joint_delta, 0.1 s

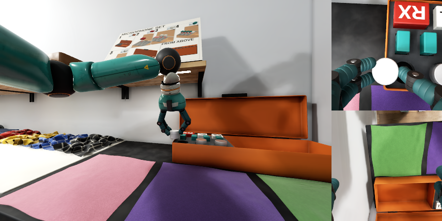R joints 160 -5 90 107 52 108 14, 394 -318 341, 0 0 -100, 0 100 0, 126, tips 0 -75 146, 12 74 147, -12 74 147. L joints 103 54 -58 109 -117 94 -17, 584 98 108, 45 0 -89, -1 -100 -1, 28, tips 0 23 145, 12 -22 146, -12 -23 146. Torso joints 348. Base. Head 15 0. Camera 177 23 182, 97 26 0, 26 -97 0

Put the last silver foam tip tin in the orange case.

L513457488475495508509485t500490497i500507497m500508498 B500500500 E500500
